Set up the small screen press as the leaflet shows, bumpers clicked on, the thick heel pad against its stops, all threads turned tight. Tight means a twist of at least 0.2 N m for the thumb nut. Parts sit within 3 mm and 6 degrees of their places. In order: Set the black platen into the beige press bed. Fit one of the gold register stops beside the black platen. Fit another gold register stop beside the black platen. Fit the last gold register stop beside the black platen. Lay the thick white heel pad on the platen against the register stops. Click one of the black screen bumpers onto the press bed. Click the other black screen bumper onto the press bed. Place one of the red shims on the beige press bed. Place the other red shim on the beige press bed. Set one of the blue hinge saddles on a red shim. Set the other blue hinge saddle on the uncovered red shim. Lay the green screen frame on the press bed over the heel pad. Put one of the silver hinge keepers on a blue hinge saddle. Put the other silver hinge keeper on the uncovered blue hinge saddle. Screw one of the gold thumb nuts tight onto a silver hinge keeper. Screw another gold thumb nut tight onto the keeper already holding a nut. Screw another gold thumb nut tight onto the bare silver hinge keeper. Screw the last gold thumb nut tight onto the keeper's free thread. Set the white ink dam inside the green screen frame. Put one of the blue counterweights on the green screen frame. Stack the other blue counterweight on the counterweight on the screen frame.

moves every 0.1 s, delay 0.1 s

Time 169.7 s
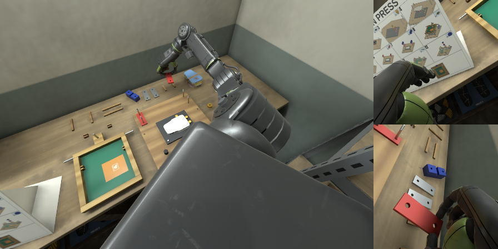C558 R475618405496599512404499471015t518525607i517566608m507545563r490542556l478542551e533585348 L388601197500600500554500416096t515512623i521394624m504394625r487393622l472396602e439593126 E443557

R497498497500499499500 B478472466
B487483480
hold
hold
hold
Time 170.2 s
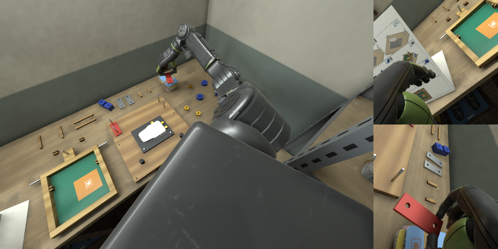C558 R474618405496599512404500470015t518525607i517566608m507545563r490542556l478542551e537585348 L387601197500600500554500416096t515512623i521394624m504394625r487393622l472396602e439594128 E443557

hold
hold
hold
hold
hold
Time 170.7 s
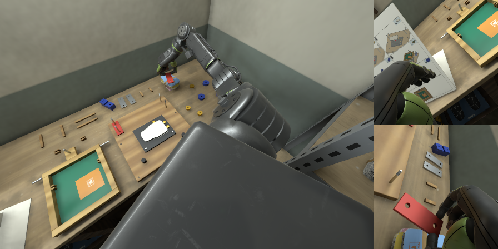C558 R475618405496599512404500471015t518525607i517566608m507545563r490542556l478542551e538585349 L388601197500600500554500416096t515512623i521394624m504394625r487393622l472396602e440593129 E443557

hold
R500490499
R499482497500499500500
R495480484500495500500
R490486469500490500500
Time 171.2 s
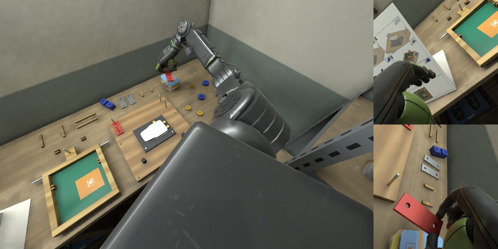C558 R475613404496599512405500469015t518525607i517566608m507545563r490542556l478542551e539584350 L388601197500600500554500416096t515512623i521394624m504394625r487393622l472396602e441593129 E443557

R485498458500486500500
R483510453499484500500
R484518454499484499500
R486521461499486500500
R491520475500491500500
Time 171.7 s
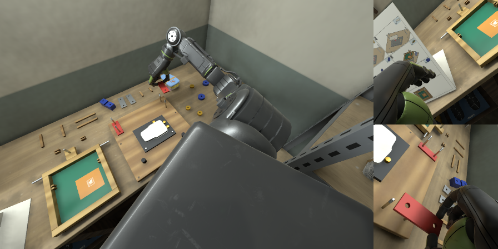C558 R467617382494599511416501446015t518525607i517566608m507545563r490542556l478542551e540589346 L388601197500600500554500416096t515512623i521394624m504394625r487393622l472396602e441593129 E443557

R496519488500495500500
R499510497
hold
R501499500
hold
hold
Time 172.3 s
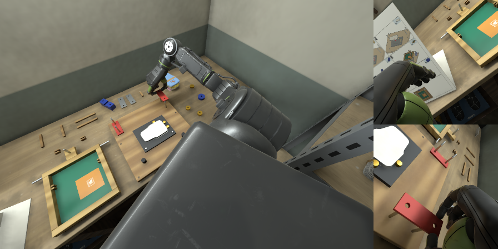C558 R465623378493599510420501440015t518525607i517566608m507545563r490542556l478542551e540593344 L388601197500600500554500416096t515512623i521394624m504394625r487393622l472396602e441593129 E443557

R500500500
R499501500500499499500
R499502500499499498500
R499503501499499498500
R500504500
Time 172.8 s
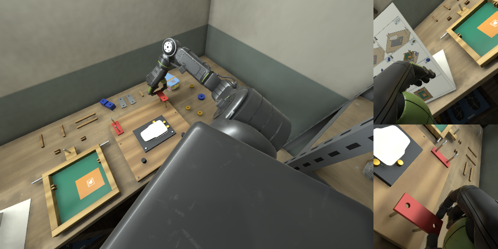C558 R465624378495599510420502440015t518525607i517566608m507545563r490542556l478542551e539593344 L388601197500600500554500416096t515512623i521394624m504394625r487393622l472396602e441593129 E443557

R501504500
R501504499
R500504499
R500504500
R501504500
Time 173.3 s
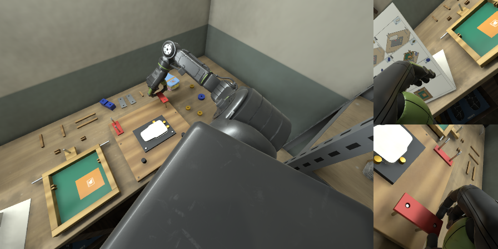C558 R465627378495599509421502439015t518525607i517566608m507545563r490542556l478542551e538593344 L388601197500600500554500416096t515512623i521394624m504394625r487393622l472396602e441593129 E443557

R501504499
R500504499
R500504500
R500505500
R501505499
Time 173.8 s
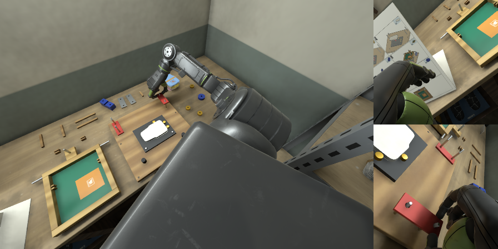C558 R465630378495599509421502439015t518525607i517566608m507545563r490542556l478542551e538594343 L388601197500600500554500416096t515512623i521394624m504394625r487393622l472396602e441593129 E443557

R501505499
R501504500
R500504500
R500504499
R500504499
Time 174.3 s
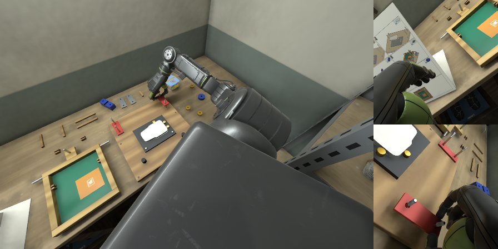C558 R465633378495599509421502439015t518525607i517566608m507545563r490542556l478542551e538595342 L388601197500600500554500416096t515512623i521394624m504394625r487393622l472396602e441593129 E443557

R501504500
R501504500
R500504500
R500505499
R500504499
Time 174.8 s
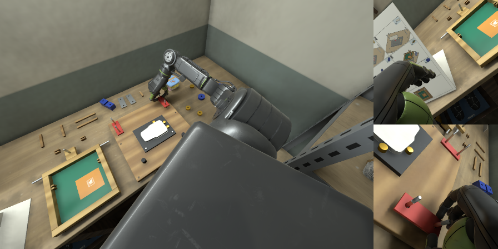C558 R465635378495599509421502439015t518525607i517566608m507545563r490542556l478542551e538596342 L388601197500600500554500416096t515512623i521394624m504394625r487393622l472396602e441593129 E443557

R501504499
R501504500
R500505500
R500505499
R500504499501500500500
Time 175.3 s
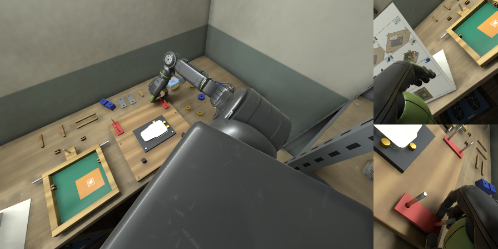C558 R465638378496599509421502439015t518525607i517566608m507545563r490542556l478542551e538597341 L388601197500600500554500416096t515512623i521394624m504394625r487393622l472396602e441593129 E443557

hold
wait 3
Rt499508497i502489496r500501499
Rt500503499i501496499r500501500
Rt500499500i500501500r500499500
Rt500496500i499503500r500499500
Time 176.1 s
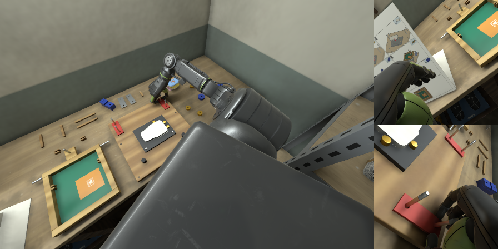C558 R465639378496599510421503439015t518525607i517566609m507545563r490543556l478542551e538597341 L388601197500600500554500416096t515512623i521394624m504394625r487393622l472396602e441593129 E443557

hold
R501500499500500500500
R501498499t499497500i499507500m500500501r500500501l500500501
R501492499t499498499i499507499m500499506r500499502l501498503
R500483500r500499505l501498505
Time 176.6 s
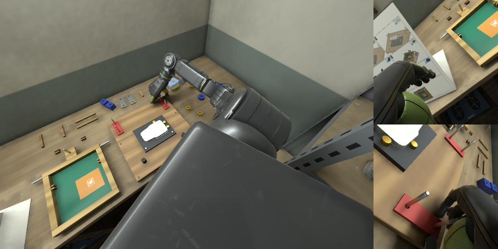C558 R465639378496599510421503439021t517521607i517570608m507545563r490542556l478542551e538597341 L388601197500600500554500416096t515512623i521394624m504394625r487393622l472396602e441593129 E443557

R500472500i500501499m500499510l500499503
R500466500i500499500m500500508l500500502
R500470500m500500504r500501504l500500503
R501478500
R501488500
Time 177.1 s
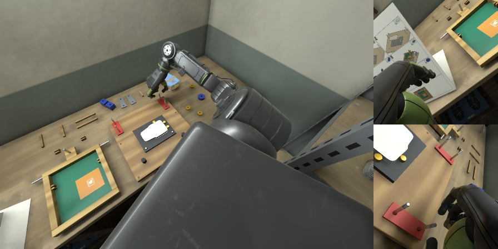C558 R465626378496599510421503439024t517520606i516574608m507543575r490541562l478540556e538593344 L388601197500600500554500416096t515512623i521394624m504394625r487393622l472396602e441593129 E443557

Rr500500502l501500502
R500499499
Rr500499501
hold
Rt500498504i500503506m499500504r500499501
Rt501491513i500513515m499502521r500496511l501498506
Rt502480517i502524516m498522542r498511540l501500526
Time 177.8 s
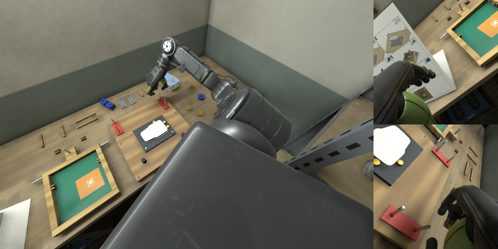C558 R465624378496599510421503439025t517519607i516575609m506543575r490540566l479539559e538592344 L388601197500600500554500416096t515512623i521394624m504394625r487393622l472396602e441593129 E443557

Rt499473511i504526508m498555544r496539553l497523545
Rt498478503i505516501m499553527r497565540l490556538
Ri503507499m500536508r500549516l493558517
Rt499495500m500517500r501526500l496541497
Rr501512498l500517494
